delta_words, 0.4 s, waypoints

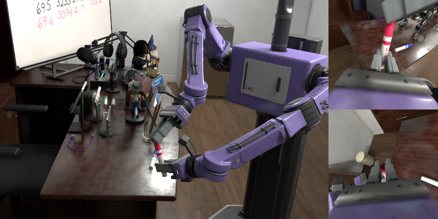R 0 514 1079, -59 60 -55, -44 33 84, 17. L 25 602 1058, -70 38 60, 65 -1 76, 16. Camera 690, 2 36 93, 100 -5 0

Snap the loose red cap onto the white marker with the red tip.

R right 5 down 18 near 4 tipaway 0 close 17 L left 2 up 5 away 2 tipleft 1 close 16
